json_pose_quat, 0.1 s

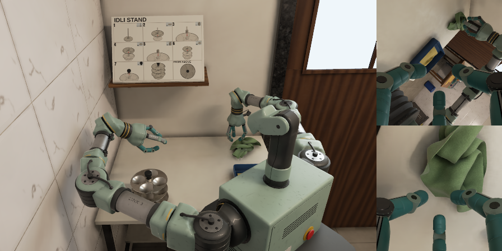R 601 -452 77, -1 0 -100, -86 51 1, 34, tips 0 -25 147, 22 13 146, -21 13 147. L 569 33 269, -14 -81 -57, 80 -43 41, 39, tips 0 27 147, 24 -14 146, -24 -14 147. Base. Camera -333 562 959, 69 -52 -51, -61 -79 -2
{"right": {"position": [0.601, -0.452, 0.077], "rotation": [0.004, 0.495, -0.869, -0.002], "gripper": 0.034, "thumb": [0.000, -0.025, 0.147], "index": [0.022, 0.013, 0.146], "middle": [-0.021, 0.013, 0.147]}, "left": {"position": [0.569, 0.033, 0.269], "rotation": [0.379, 0.804, 0.375, -0.264], "gripper": 0.039, "thumb": [0.000, 0.027, 0.147], "index": [0.024, -0.014, 0.146], "middle": [-0.024, -0.014, 0.147]}, "base": [0.000, 0.000, 0.000]}

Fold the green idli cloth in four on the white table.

{"right": {"position": [0.607, -0.455, 0.074], "rotation": [0.000, 0.476, -0.879, 0.002], "index": [0.021, 0.012, 0.147], "middle": [-0.022, 0.013, 0.147]}, "left": {"gripper": 0.040, "thumb": [0.000, 0.028, 0.147], "index": [0.024, -0.014, 0.147]}}
